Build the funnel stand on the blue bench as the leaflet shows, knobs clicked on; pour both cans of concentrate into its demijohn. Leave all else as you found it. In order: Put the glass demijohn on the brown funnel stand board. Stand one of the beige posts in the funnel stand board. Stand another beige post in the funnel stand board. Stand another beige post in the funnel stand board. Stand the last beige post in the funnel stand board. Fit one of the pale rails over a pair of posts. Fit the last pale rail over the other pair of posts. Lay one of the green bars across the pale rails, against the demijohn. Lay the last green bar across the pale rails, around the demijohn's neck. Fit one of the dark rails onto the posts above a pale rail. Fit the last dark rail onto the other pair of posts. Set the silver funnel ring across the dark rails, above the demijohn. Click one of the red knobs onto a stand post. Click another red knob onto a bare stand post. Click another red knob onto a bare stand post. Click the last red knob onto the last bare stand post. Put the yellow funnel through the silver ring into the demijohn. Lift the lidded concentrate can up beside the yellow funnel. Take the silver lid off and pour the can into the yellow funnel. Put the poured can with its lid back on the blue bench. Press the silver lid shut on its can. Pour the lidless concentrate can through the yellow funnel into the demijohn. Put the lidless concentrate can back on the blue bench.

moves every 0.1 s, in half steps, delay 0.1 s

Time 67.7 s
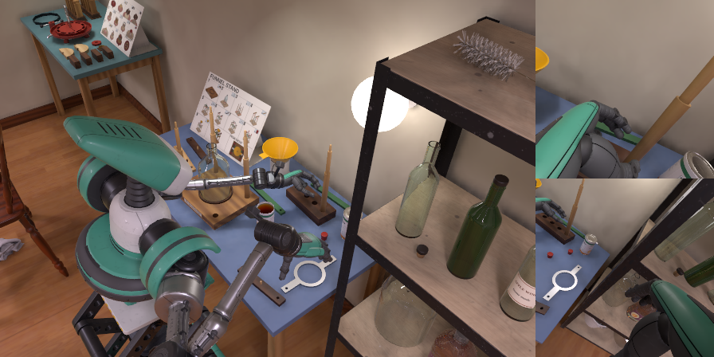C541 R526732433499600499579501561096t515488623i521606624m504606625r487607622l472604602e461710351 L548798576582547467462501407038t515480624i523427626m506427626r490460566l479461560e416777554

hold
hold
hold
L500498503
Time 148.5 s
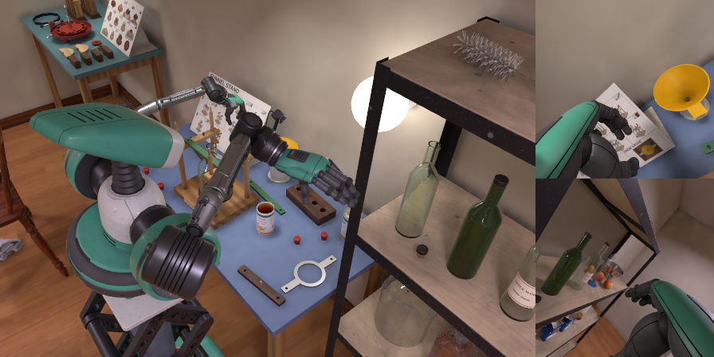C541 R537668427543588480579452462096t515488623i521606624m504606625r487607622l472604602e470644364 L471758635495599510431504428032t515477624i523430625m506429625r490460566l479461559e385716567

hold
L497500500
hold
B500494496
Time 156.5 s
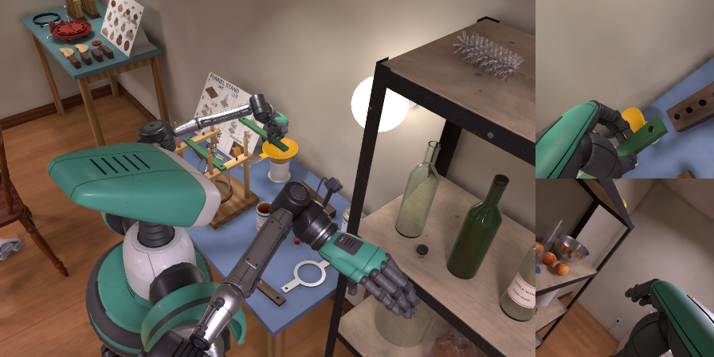C541 R554668367539588472571452448096t515488623i521606624m504606625r487607622l472604602e476644318 L506737585484598515431500428018t515470624i524437625m507436625r490457556l478458551e418709536

L430410516
L415430519499502499500
L403454523499504496500
L394484523499504496500
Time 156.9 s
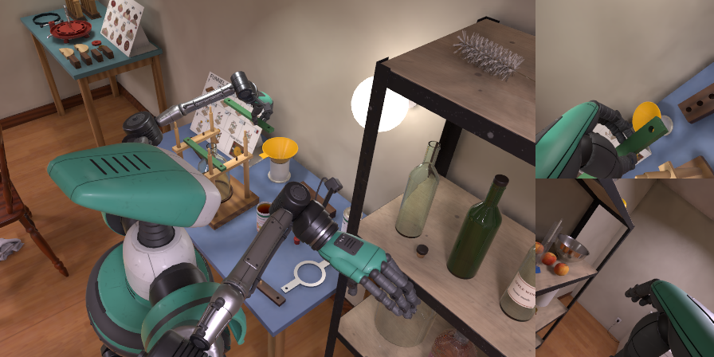C541 R554668366539588472571452448096t515488623i521606624m504606625r487607622l472604602e476644318 L491725589486598515430501429018t515470624i524437625m507436625r490457556l478458551e405702534

L391512521499506496500
L401542516499506496500
L418568510497506494500
L442582505497506494500
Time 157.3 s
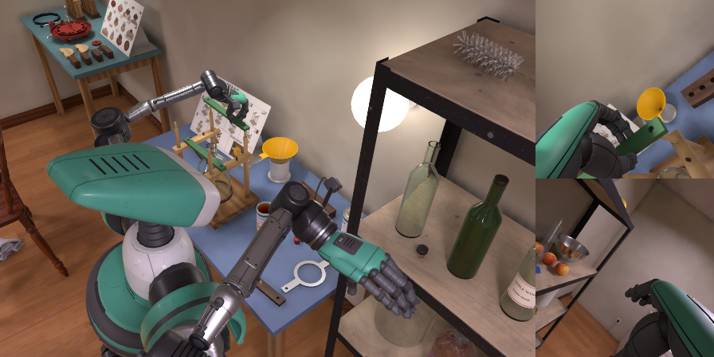C541 R553668366539588472570452448096t515488623i521606624m504606625r487607622l472604602e475644318 L472732592490598515427503432018t515470624i524437625m507436625r490457556l478458551e386694526

L468584502499504496500
L489578500500504497500
L497574500
L500566500
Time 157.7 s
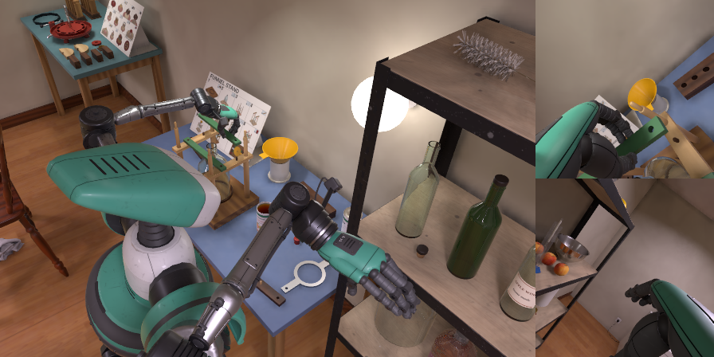C541 R553668367539588472571452448096t515488623i521606624m504606625r487607622l472604602e476644318 L468750593493599515425505434018t515470624i524437625m507436625r490457556l478458551e382692524

L500558500
L499542499
L499520499t503476491i498510497
L500502500500500500500
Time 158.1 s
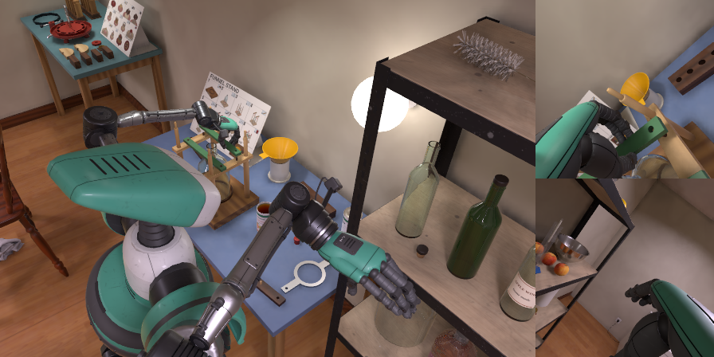C541 R553668367539588472571452448096t515488623i521606624m504606625r487607622l472604602e476644318 L468757593493599515425505434018t515470624i524437625m507436625r490457556l478458551e383693524

L500498500
hold
hold
L500504500500498500500
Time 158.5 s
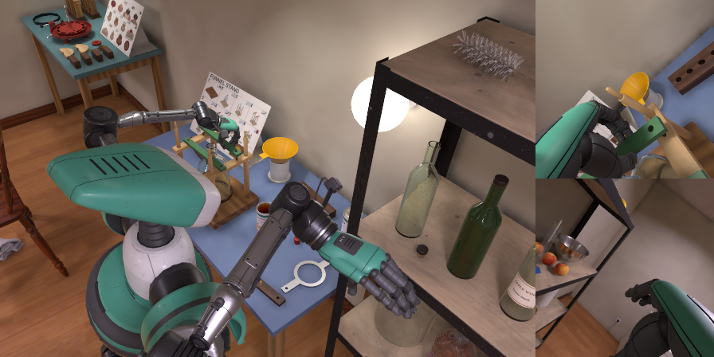C541 R553668366539588472571452448096t515488623i521606624m504606625r487607622l472604602e476644318 L468757593493599515425505434018t515470624i524436625m507436625r490457556l478458551e383693524

L500508500
L500510500500498500500
L500510500500498500500
L500510500
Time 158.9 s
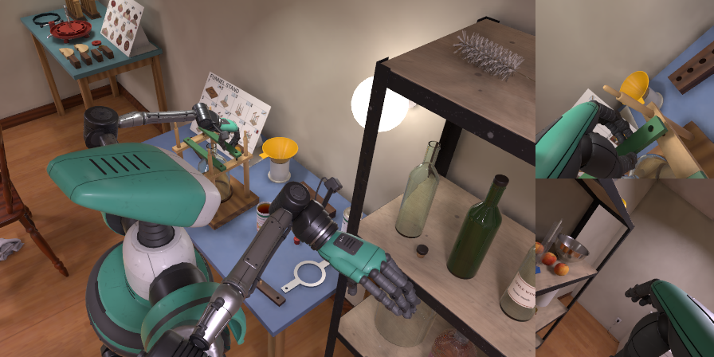C541 R553668366539588472571452448096t515488623i521606624m504606625r487607622l472604602e475644318 L468760593493599514426505432018t515470624i524436625m507436625r490457556l478458551e384693525

L501512499500498500500
L501510499
L501510499
L500510500
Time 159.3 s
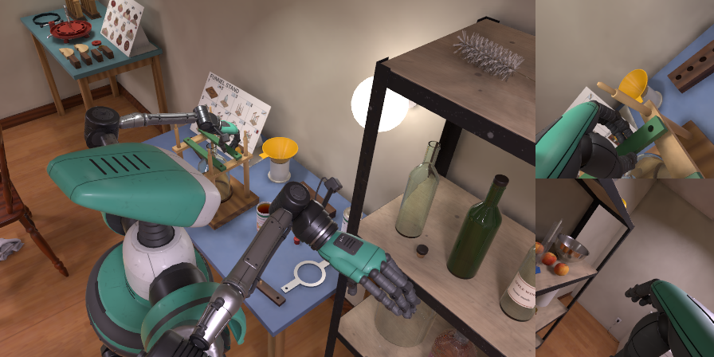C541 R553668366539588472570452448096t515488623i521606624m504606625r487607622l472604602e475644318 L468762593493599514427504432018t515470624i524436625m507436625r490457556l478458551e384693525

L500510500
L500510500
L500510500
L499512499m498513494
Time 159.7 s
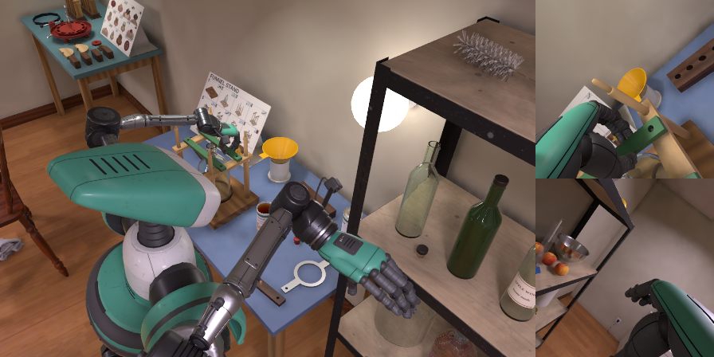C541 R553668366539588472570452448096t515488623i521606624m504606625r487607622l472604602e476644318 L468764593493599514427505432018t515470624i524436625m507436625r490457556l478458551e385694525

L499510499
L500506500
L500502500
hold
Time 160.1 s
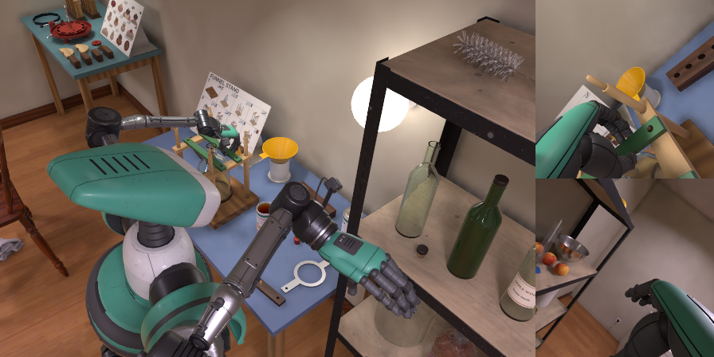C541 R553668366539588472570452448096t515488623i521606624m504606625r487607622l472604602e476644318 L468765593493599514427505432018t514470624i523436625m505436625r490457556l478458551e385694526

hold
hold
L500500500t501488497i500505499m500507498
Lt501500500i500501500m500501500
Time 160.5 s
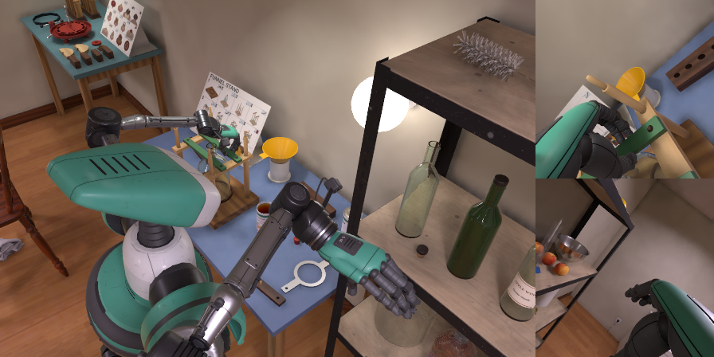C541 R553668366539588472571452448096t515488623i521606624m504606625r487607622l472604602e476644318 L468765593493599514427505432019t514470624i523436625m505436625r490457556l478458551e385694526

Lt500501500i500499500m500499500
Lt500501500i500498500m500498500
L500500500499500499500t500501500i500498500m500498500
Lt500502500i500497500m500497500
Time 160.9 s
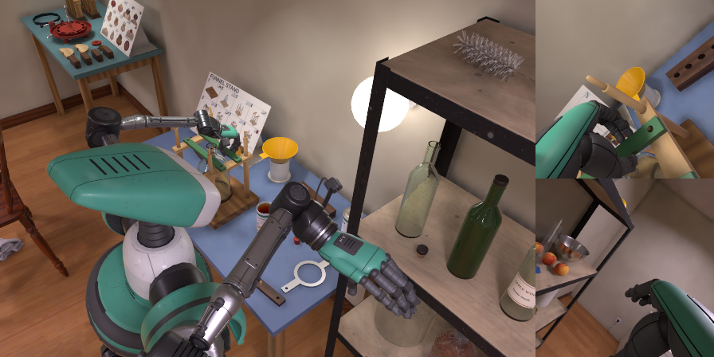C541 R553668366539588472571452448096t515488623i521606624m504606625r487607622l472604602e476644318 L468765592493599514427504432023t514472624i524434625m505434626r490457556l478458551e385694526

Lt500505500i500495500m500496500r500502504l501502502
Li500496500r500501503l501502503
Lt501503500m501498500r500502507l501502506
L501486499r500500504
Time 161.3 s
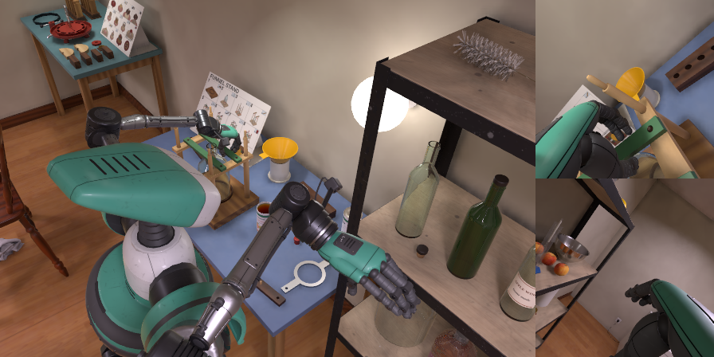C541 R553668366539588472570452448096t515488623i521606624m504606625r487607622l472604602e475644318 L468765593493599514427505432032t514477624i524429625m506430626r490458560l479461555e385694525

L503466497r500500504
L501448487501498501500r500500502l500500502
L499442472500494503500r500500502l500500502e480492486
L499450449499492504500
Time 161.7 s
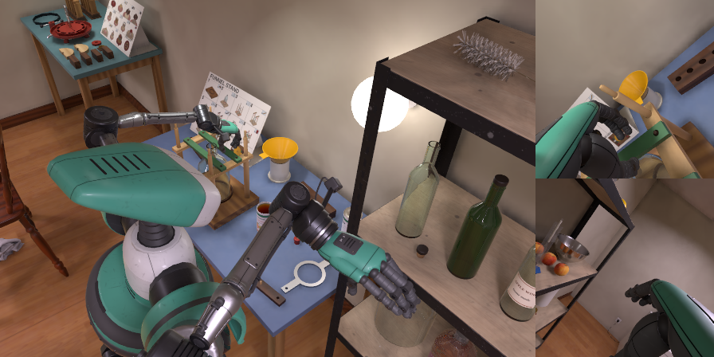C541 R553668367539588472570452448096t515488623i521606624m504606625r487607622l472604602e476644318 L468757590492599514428504431032t515477624i524429625m506430626r490459564l479461559e383692524

L504468426497488506500r500501501
L514492408496488507500r500501501
L528510399496486507500
L539524399496488507500t500506500i500495500m500494500
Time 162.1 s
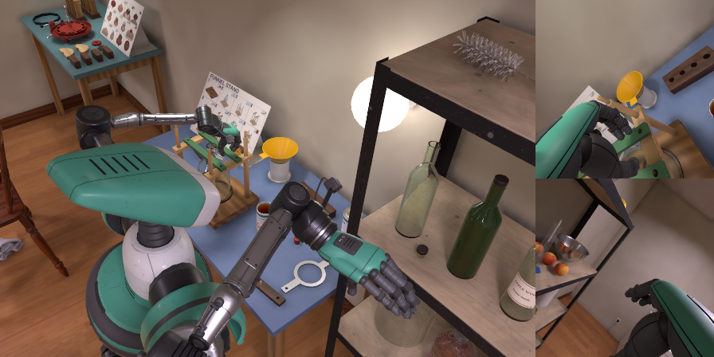C541 R553668366539588472570452448096t515488623i521606624m504606625r487607622l472604602e475644318 L471754570487599511435500424033t515477624i524429625m506429626r490459565l479461559e380691522

L545534399496488507500t500507500i500493500m500493500r500500501
L545540402496490504500
L545544404497492503500i500498500
L545546407497494503500
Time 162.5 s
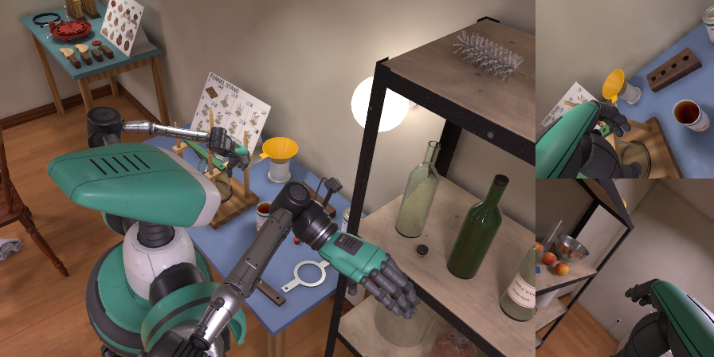C541 R553668367539588472570452448096t515488623i521606624m504606625r487607622l472604602e476644318 L479761553483598508440496420046t515484624i524423625m506423626r490459566l479461559e388696527

L545550407497496503500
L542550407497496500500
L541554406
L538556409
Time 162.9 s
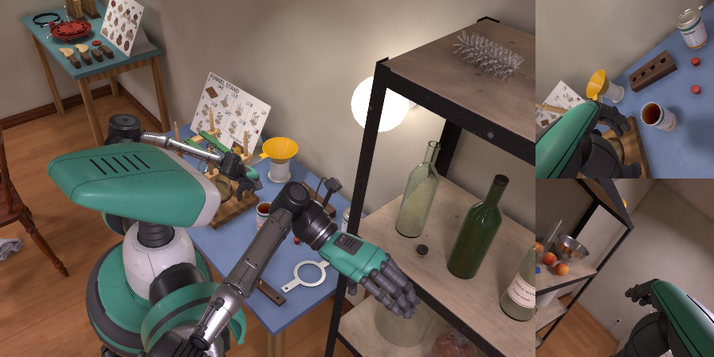C541 R553668366539588472571452448096t515488623i521606624m504606625r487607622l472604602e475644318 L488772534482598506442495419046t515484624i524423625m506423626r490459566l479461559e400706532

L536558407499500499500e567558511
L534560410499502496500
L531560410500504494500
L528564410500504494500
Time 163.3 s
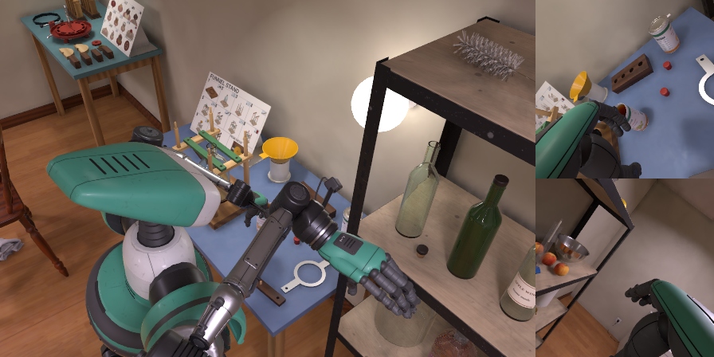C541 R553668366539588472570452448096t515488623i521606624m504606625r487607622l472604602e476644318 L495784516484599506441496419046t515484624i524423625m506423626r490459566l479461559e414719533

L527566412498506493500
L522570413500508492500
L518574415500510492500
L514578419501510490500e539558471
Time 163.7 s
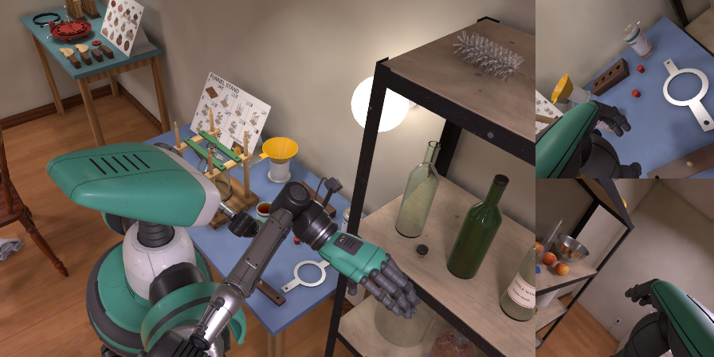C541 R553668366539588472571452448096t515488623i521606624m504606625r487607622l472604602e476644318 L500798498489599507437499422046t515484624i524423625m506423626r490459566l479461559e424733529

L511582428500512489500e532552470
L507578443500512489500e521544473
L501566465500510492500
L500544483500506494500
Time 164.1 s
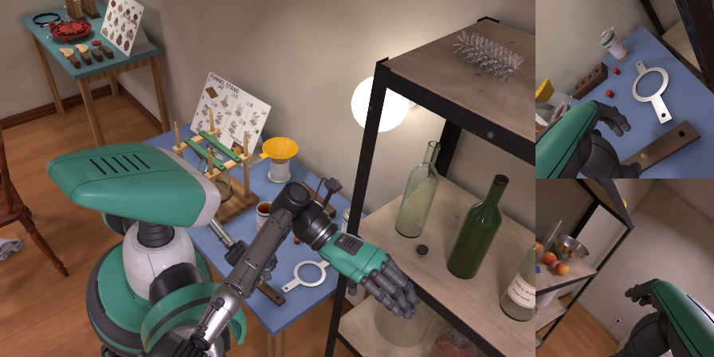C541 R554668366539588472571452448096t515488623i521606624m504606625r487607622l472604602e476644318 L502814487496600508431503427046t515484624i524423625m506423626r490459566l479461559e429742523

hold
L500504500
hold
hold
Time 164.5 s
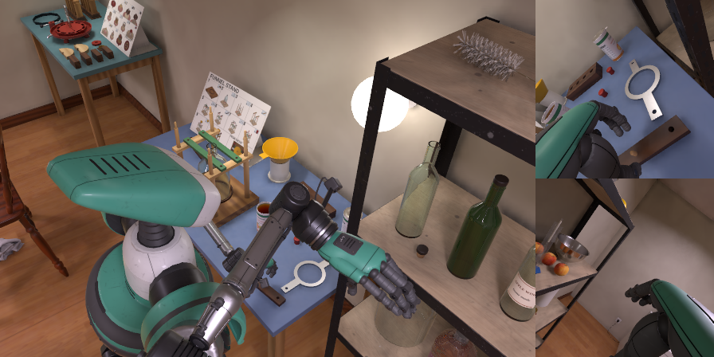C541 R553668366539588472570452448096t515488623i521606624m504606625r487607622l472604602e475644318 L502817486498600508430504428046t515484624i524423625m506423626r490459566l479461559e429743523

L500516503
L501534504
L500544506503500500500
L499544504t500497500i500503500m500504499
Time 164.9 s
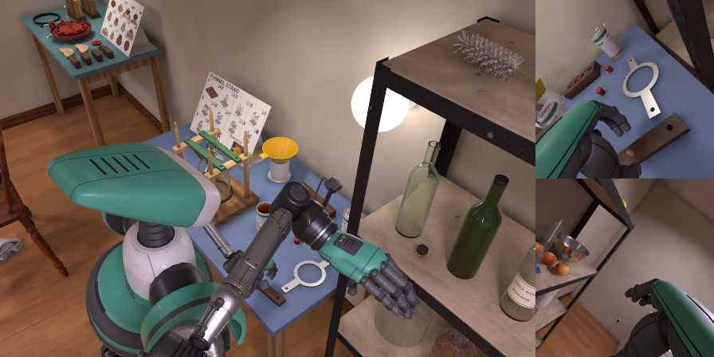C541 R553668366539588472570452448096t515488623i521606624m504606625r487607622l472604602e476644318 L502822487498600508430504428046t515484624i524423625m506423626r490459566l479461559e429745521

L499540504t500491500i500508500m500509499
L499532501t500488500i500512500m500512500
L500518500t500497500i500501500m500501500r500500499
Lt501493499i499502499m500502499r500500498l500500498
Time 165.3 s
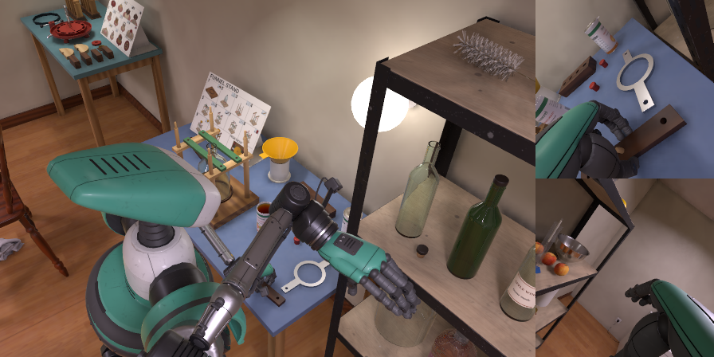C541 R553668366539588472570452448096t515488623i521606624m504606625r487607622l472604602e476644318 L502829487498600509430505428031t515476624i524430626m507430625r490459566l479461559e429747519

Lt502487496i499505498m500505497r500500497l501500497
L499500501500498500500t502485496i499507498m499507497r500500497
Lt502485496i499508498m499508497r500500497l501499497
Lm499508498r500500497
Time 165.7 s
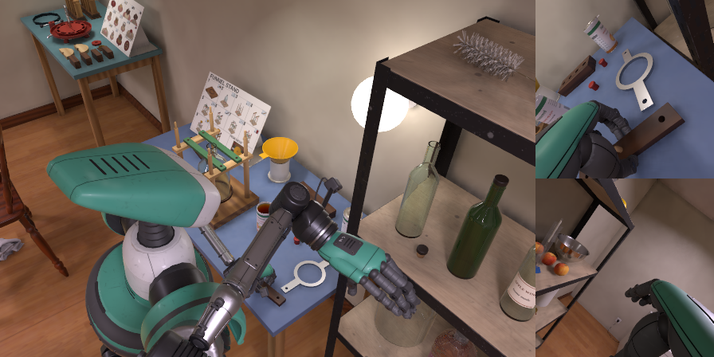C541 R553668366539588472571452448096t515488623i521606624m504606625r487607622l472604602e476644318 L502829487498600509431505428027t515473624i523431625m506431624r490460562l479461556e429747519

Lm500508498r500500497l500500498
Lr500500497l500500498
hold
L500490500t501486496m500507498r500499497l500499498e504492507
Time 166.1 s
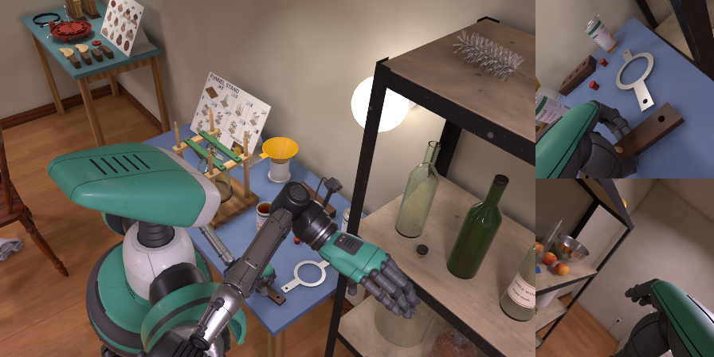C541 R553668366539588472571452448096t515488623i521606624m504606625r487607622l472604602e476644318 L502829487498600509431505428027t515474624i523431625m506432625r490460559l479460553e429747519

L500472500
L503456500500506500500
L501448499500514500500r499499499l500499499
L503442497499524501500
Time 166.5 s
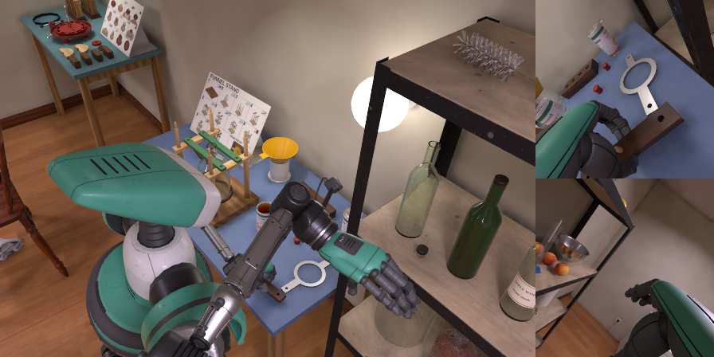C541 R554668366539588472571452448096t515488623i521606624m504606625r487607622l472604602e476644318 L502821487498600509428505431027t515473624i523431625m506431625r490459557l478459552e428744522

L506436494499532501500
L510432493499538501500t500486497r500499499
L511432491500540500500
L513432490500540500500e488450524
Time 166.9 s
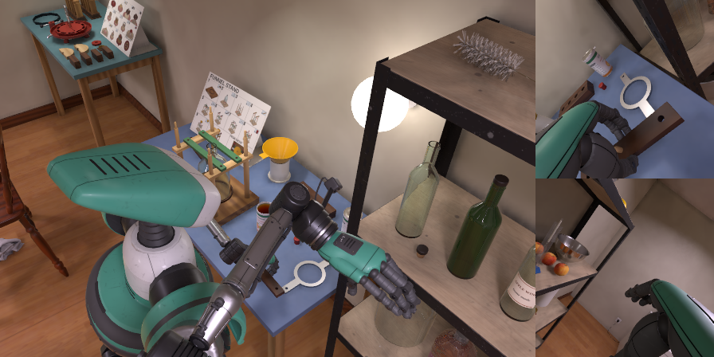C541 R553668366539588472570452448096t515488623i521606624m504606625r487607622l472604602e475644318 L504808486500600509413504451027t515474624i523431625m506431625r490458556l478458551e424735528

L514432488500540500500
L517430486499540501500
L517432483499540501500
L517430483499540501500
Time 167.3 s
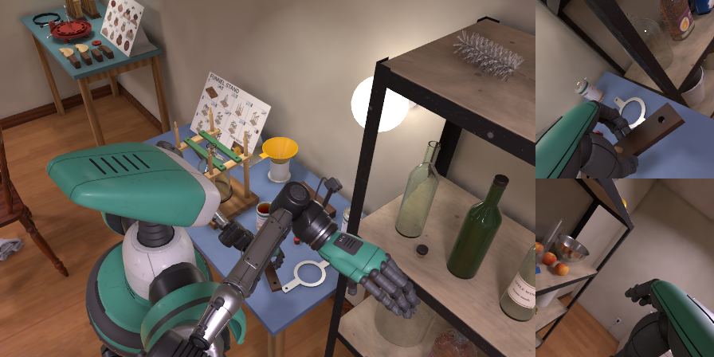C541 R553668366539588472570452448096t515488623i521606624m504606625r487607622l472604602e476644318 L507794483501600509403503477027t515474624i523431625m506431625r490457556l478458551e423726532

L517432483500540500500
L518430481500540500500
L518432481500540500500
L518430478497540500500
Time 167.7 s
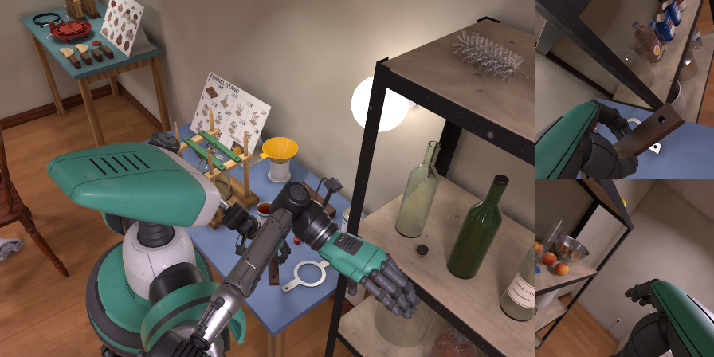C541 R553668366539588472570452448096t515488623i521606624m504606625r487607622l472604602e476644318 L510780479504600508400503505027t515474624i523431625m506431625r490457556l478458551e422719534

L518432478499540499500
L518430478500540500500
L517430477500540500500e519466507
L518428476500540500500
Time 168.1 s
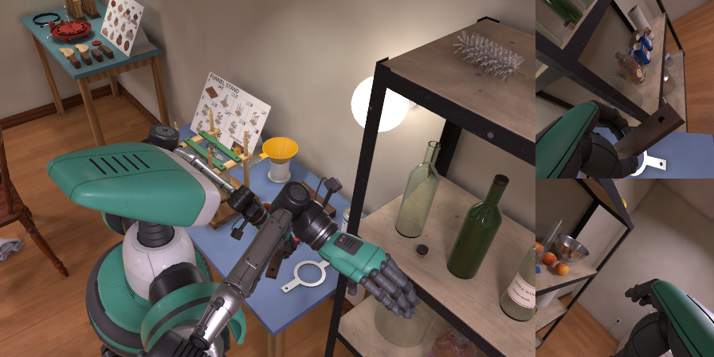C541 R553668366539588472570452448096t515488623i521606624m504606625r487607622l472604602e476644318 L514766474506600506405504532027t515474624i523431625m506431625r490457556l478458551e424713535

L515430476500540500500
L514428474500540500500
L514428474500540500500
L514428474500540500500
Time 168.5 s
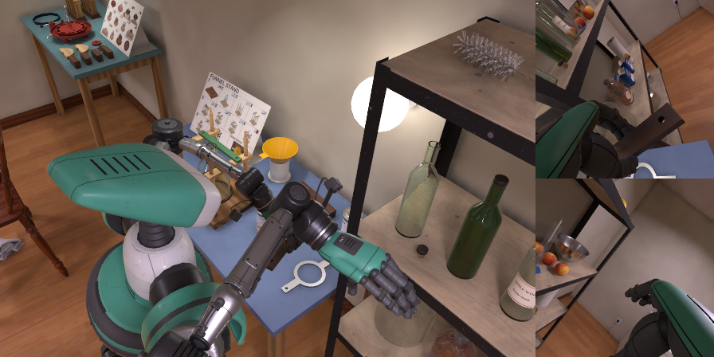C541 R553668366539588472570452448096t515488623i521606624m504606625r487607622l472604602e475644318 L517752469508600505418504557027t515474624i523431625m506431625r490457556l478458551e430708536

L514428471500540500500
L512426470500540500500
L511426472501540499500
L509434476501536499500
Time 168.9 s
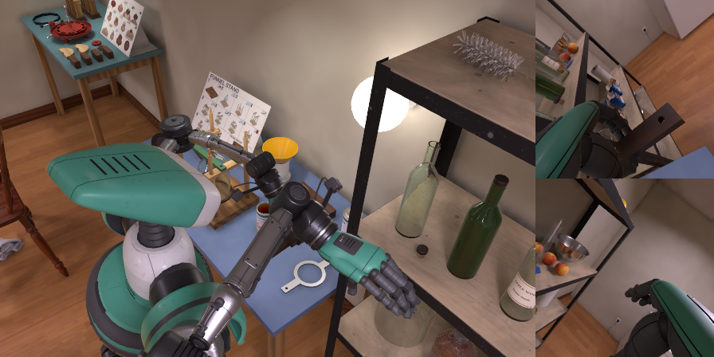C541 R553668366539588472570452448096t515488623i521606624m504606625r487607622l472604602e475644318 L520737463510599503438504578027t515474624i523431625m506431625r490457556l478458551e438705534

L507448481500528500500
L505466489500518500500
hold
hold
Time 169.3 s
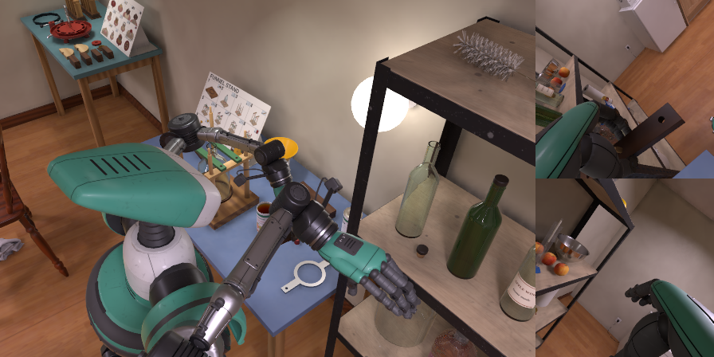C541 R554668366539588472571452448096t515488623i521606624m504606625r487607622l472604602e475644318 L521729460511599502450504586027t515474624i523431625m506431625r490457556l478458551e444703533

L497500500
hold
hold
B501504501
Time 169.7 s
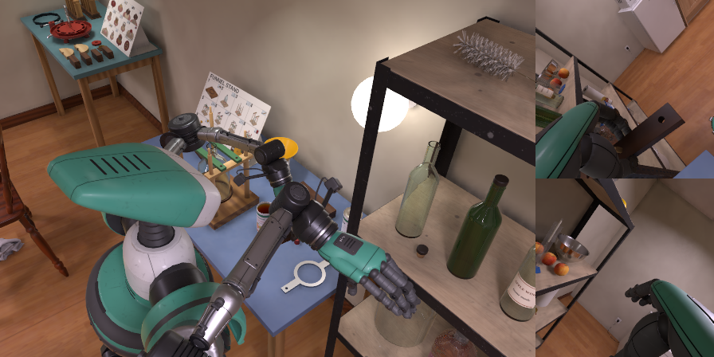C541 R553668366539588472570452448096t515488623i521606624m504606625r487607622l472604602e475644318 L520729460510599501449504586027t515474624i523431625m506431625r490457556l478458551e443703533

B502510503
L500500503 B503519504
B504527506
B505535508
